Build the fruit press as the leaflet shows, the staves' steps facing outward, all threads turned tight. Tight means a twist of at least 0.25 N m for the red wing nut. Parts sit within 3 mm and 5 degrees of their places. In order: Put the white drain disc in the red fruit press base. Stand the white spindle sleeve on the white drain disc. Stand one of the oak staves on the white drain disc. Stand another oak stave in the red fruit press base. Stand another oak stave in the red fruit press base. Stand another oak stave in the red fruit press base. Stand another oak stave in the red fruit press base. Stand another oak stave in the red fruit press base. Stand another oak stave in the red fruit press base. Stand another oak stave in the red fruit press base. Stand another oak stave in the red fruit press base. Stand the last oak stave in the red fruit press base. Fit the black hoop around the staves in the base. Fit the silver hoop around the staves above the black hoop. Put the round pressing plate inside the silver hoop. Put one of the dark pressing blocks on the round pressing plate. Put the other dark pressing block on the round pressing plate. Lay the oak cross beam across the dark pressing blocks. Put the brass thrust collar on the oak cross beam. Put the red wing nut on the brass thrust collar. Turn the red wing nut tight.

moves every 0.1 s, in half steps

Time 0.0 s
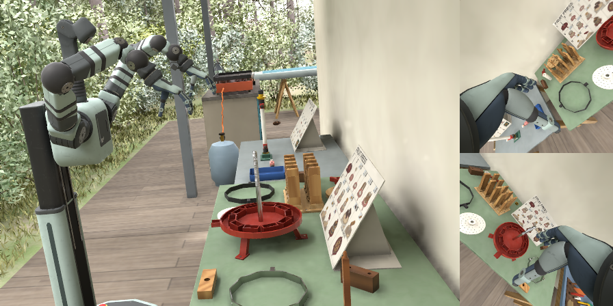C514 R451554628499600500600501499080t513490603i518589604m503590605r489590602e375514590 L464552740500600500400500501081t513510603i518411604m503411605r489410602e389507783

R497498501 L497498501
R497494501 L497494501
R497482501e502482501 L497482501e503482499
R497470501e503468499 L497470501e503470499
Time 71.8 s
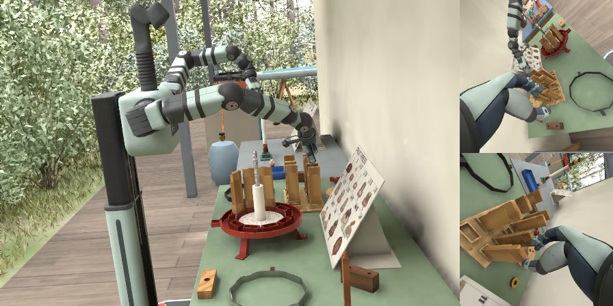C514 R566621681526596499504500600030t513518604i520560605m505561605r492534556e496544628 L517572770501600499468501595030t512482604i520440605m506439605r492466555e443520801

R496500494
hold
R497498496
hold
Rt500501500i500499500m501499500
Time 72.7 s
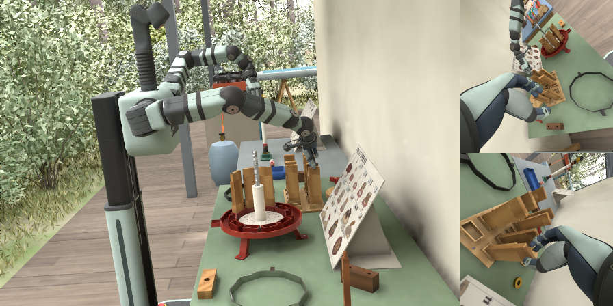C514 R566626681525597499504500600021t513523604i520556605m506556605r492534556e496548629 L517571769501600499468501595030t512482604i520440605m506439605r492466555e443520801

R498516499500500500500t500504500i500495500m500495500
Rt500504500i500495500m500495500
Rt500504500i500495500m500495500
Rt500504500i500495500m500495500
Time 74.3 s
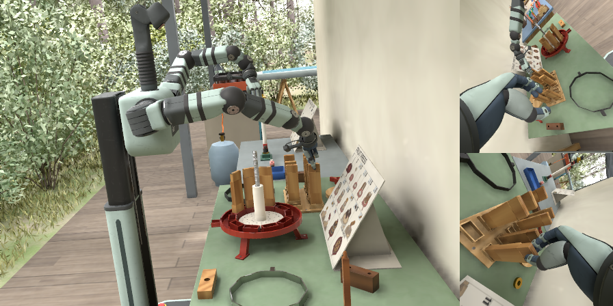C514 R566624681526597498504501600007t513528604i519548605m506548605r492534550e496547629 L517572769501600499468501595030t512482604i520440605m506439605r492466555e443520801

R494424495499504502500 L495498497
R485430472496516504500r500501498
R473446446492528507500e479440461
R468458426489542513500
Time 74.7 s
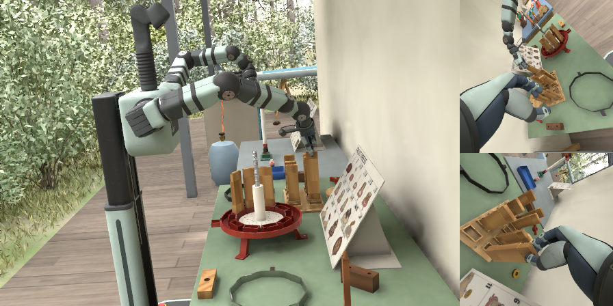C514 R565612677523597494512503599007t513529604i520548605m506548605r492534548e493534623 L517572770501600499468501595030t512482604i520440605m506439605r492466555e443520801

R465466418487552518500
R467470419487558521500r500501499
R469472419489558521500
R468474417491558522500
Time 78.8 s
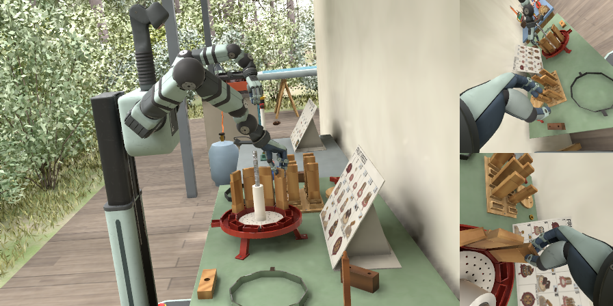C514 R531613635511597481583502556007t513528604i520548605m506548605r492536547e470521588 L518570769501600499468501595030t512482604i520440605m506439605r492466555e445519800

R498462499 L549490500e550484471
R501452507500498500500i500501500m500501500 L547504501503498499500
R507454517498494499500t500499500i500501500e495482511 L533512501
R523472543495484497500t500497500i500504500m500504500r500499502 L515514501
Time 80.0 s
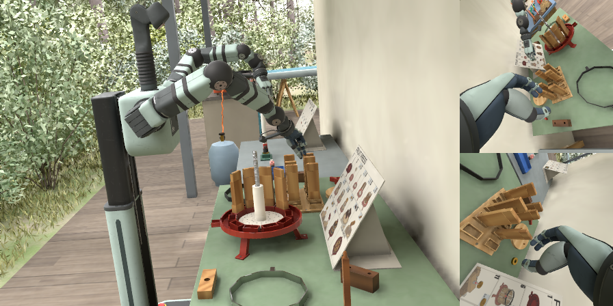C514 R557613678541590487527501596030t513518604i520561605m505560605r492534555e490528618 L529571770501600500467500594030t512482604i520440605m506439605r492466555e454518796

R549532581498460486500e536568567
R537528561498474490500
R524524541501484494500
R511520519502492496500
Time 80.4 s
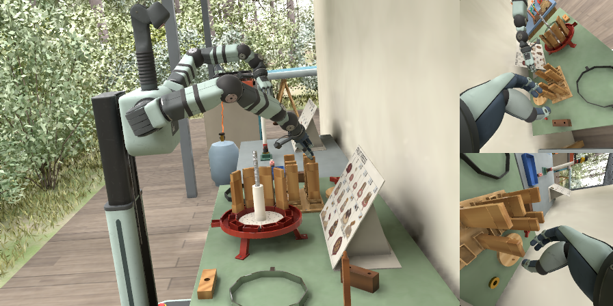C514 R566619693549587496506501600030t513518604i520561605m505560605r492534555e495539630 L529571770501600500467500594030t512482604i520440605m506439605r492466555e454518796

R503514504
R499506497
hold
hold
hold
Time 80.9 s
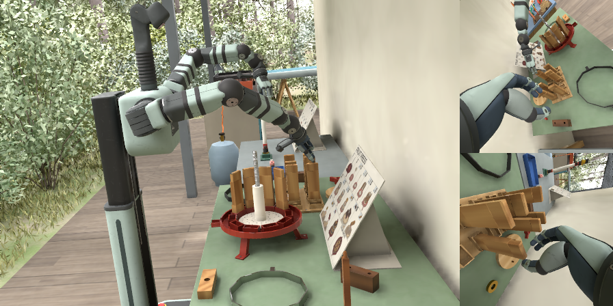C514 R567621694550587497505501600030t513518604i520561605m505560605r492534555e496542632 L529571770501600500467500594030t512482604i520440605m506439605r492466555e454518796

hold
hold
R496514498t500503500i500497500m500497500
R496530500500498500500t500505500i500495500m500495500
R496534503i500495500
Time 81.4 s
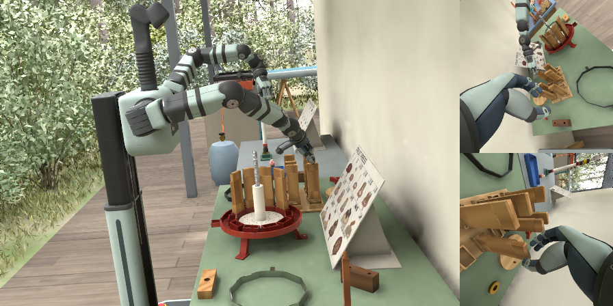C514 R566625694550587497504501600025t513520604i520558605m505558605r492534555e496544632 L529571770501600500467500594030t512482604i520440605m506439605r492466555e454518796

R497528501t500504500i500495500m500495500
R498514499t500504500i500495500m500495500
R496504498i500495500m500495500
Rt500504500i500495500m500495500
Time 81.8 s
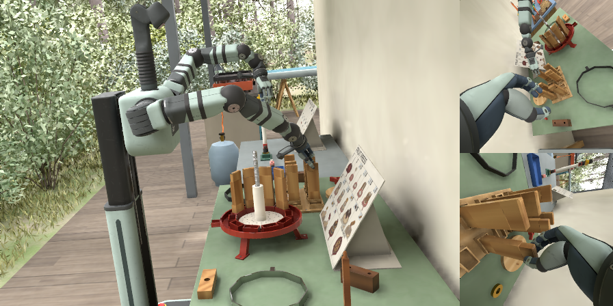C514 R566629694550587497504501600015t513525604i520553605m505552605r492534555e497547633 L529571770501600500467500594030t512482604i520440605m506439605r492466555e454518796

Rt500504500i500495500m500495500
Rt500504500i500494500m500495500
Rt500499500m501500500
Rt500507498i499497499m500498499
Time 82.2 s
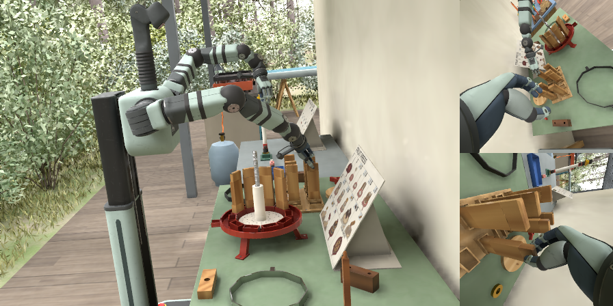C514 R566629694550587498504501600009t513526605i521547606m505548606r492534555e496547633 L529571770501600500467500594030t512482604i520440605m506439605r492466555e454518796

Rt501514495i498496497m500495497r500500498
Rt502519493i498494497m499492496
Rt502517494i498493497r500500497
Ri499491497
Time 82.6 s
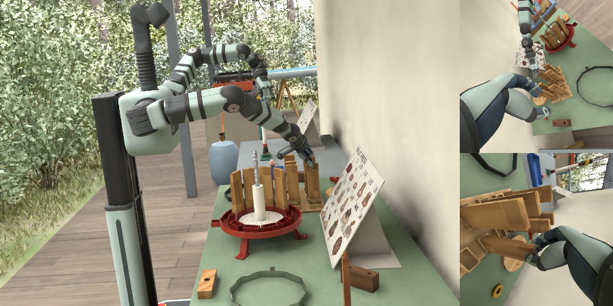C514 R566629694550587497504501600007t513528604i520548605m505548605r492534553e497547633 L529571770501600500467500594030t512482604i520440605m506439605r492466555e454518796

Rr500500498
R496494498r500500498
R496480498
R496460498r500500498
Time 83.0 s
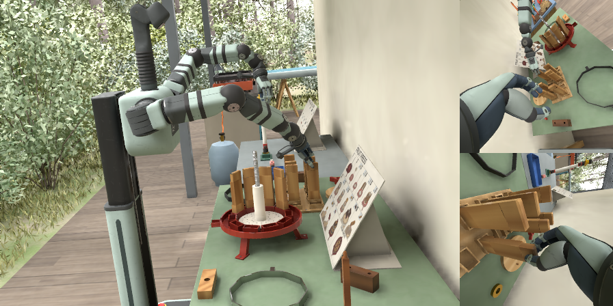C514 R566627694550587498504501600007t513528604i521548605m505548605r492534551e496546633 L529571770501600500467500594030t512482604i520440605m506439605r492466555e454518796

R496434496500506500500
R495414488499514502500r500500498
R490414466496526504500e480436481
R485428441495536506500
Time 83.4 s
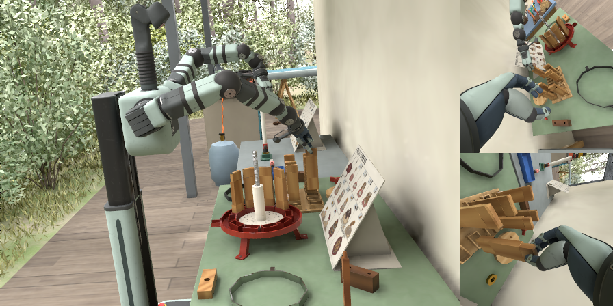C514 R566611691548587491514502599007t513528604i521548605m505548605r492534549e493533630 L529571770501600500467500594030t512482604i520440605m506439605r492466555e454518796

R481450417493546510500r500501499
R482470402492554512500
R483484400494558513500
R484488402496558513500
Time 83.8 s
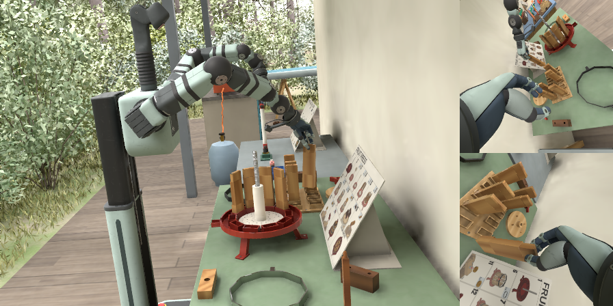C514 R562604670533590471550509586007t513528604i521548605m505548605r492535548e488522623 L529571770501600500467500594030t512482604i520440605m506439605r492466555e454518795

R484490407496558513500r500501499
R484488407497558514500
R483490409499558515500e496496487
R485488405499558515500
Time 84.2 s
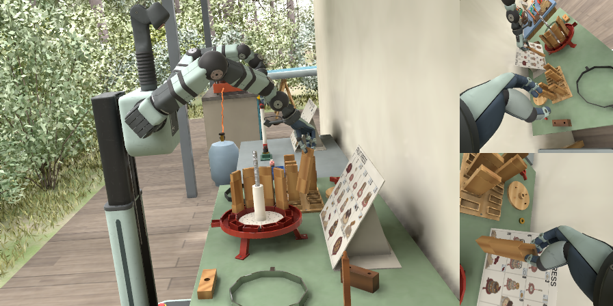C514 R558602650508591460581518557007t513528604i521548605m505548605r492536547e485518620 L529571770501600500467500594030t512482604i520440605m506439605r492466555e454518796

R483490400502558514500
R483488395504556513500
R481488390504554513500
R480490392504548511500
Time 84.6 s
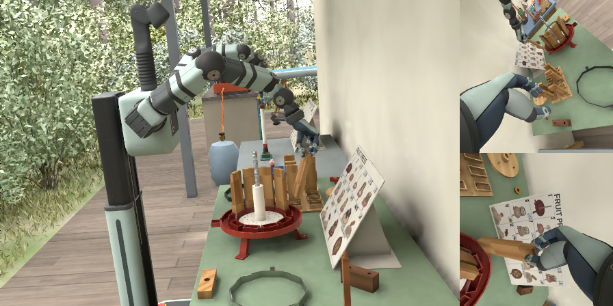C514 R554600628481592464595527519007t513528604i521548605m505548605r492536547e483518614 L529571770501600500467500594030t512482604i520440605m506439605r492466555e454518796

R482500411503536508500
R484510434504524506500
R479522467503514504500
R473530491
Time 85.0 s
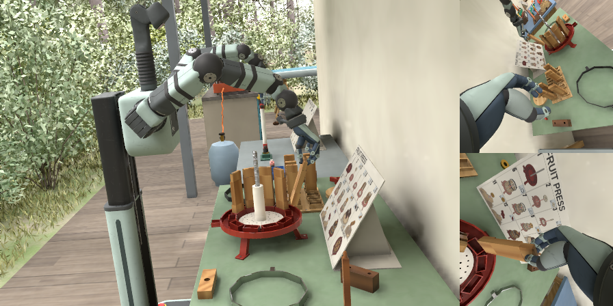C514 R550602614471591471595531500007t513528604i521548605m505548605r492536547e482519608 L529571770501600500467500594030t512482604i520440605m506439605r492466555e454518796

R475524501
R482514500e500510487
R489504499
hold
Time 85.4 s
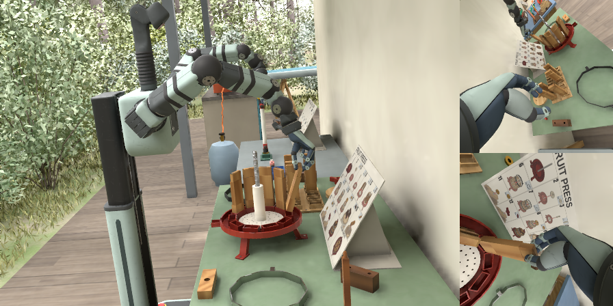C514 R547606614470591471595531500007t513528604i521548605m505548605r492536547e481520605 L529571770501600500467500594030t512482604i520440605m506439605r492466555e454518796

Ri497491496r499501500
hold
hold
hold
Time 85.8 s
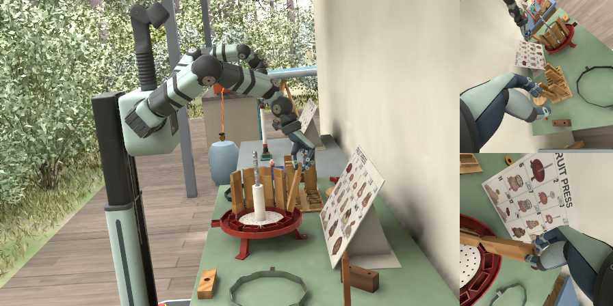C514 R547606614470591471595531500007t513528604i519548605m505547605r491536547e481520605 L529571770501600500467500594030t512482604i520440605m506439605r492466555e454518796

R493502505498500499500
R487506512
R490506511
R496506503
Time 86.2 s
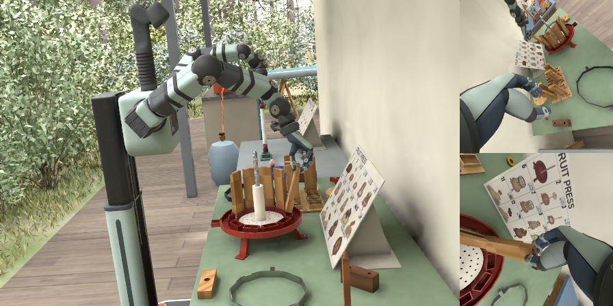C514 R545607616471591470595530500007t513528604i519548605m505547605r491536547e481520606 L529571770501600500467500594030t512482604i520440605m506439605r492466555e454518796

R499508497
R501508494
R506506487
R506502483501500498500
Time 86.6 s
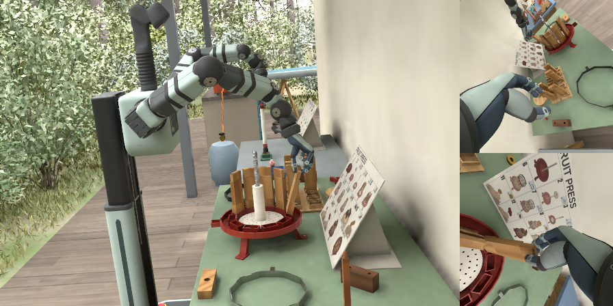C514 R546609615471591470595531500007t513528604i519548605m505547605r491536547e482521606 L529571770501600500467500594030t512482604i520440605m506439605r492466555e454518796

R494500486501500489500
R477498493499500479500
R462496501496500473500
R453496508491500473500
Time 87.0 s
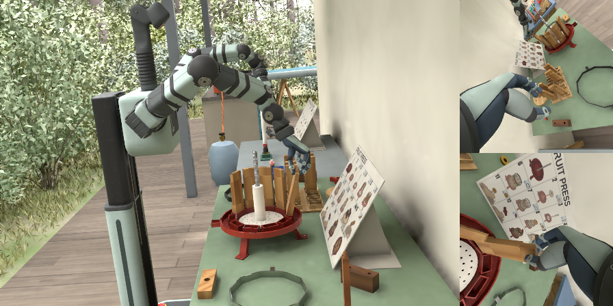C514 R543609613483594469598518499007t513528604i519548605m505548605r491536547e478519600 L529571770501600500467500594030t512482604i520440605m506439605r492466555e454518796

R459500520487502478500
R467506530479502483500t501516495
R475512537478502487500
R481518538479500489500
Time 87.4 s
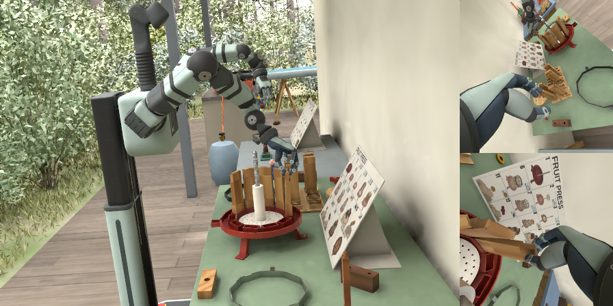C514 R536610619496590457600503497007t512528604i519548605m505548605r491536547e480517607 L529571770501600500467500594030t512482604i520440605m506439605r492466555e454518795

R487518525487500494500
R493516510
R496510500
R497502496500500500500
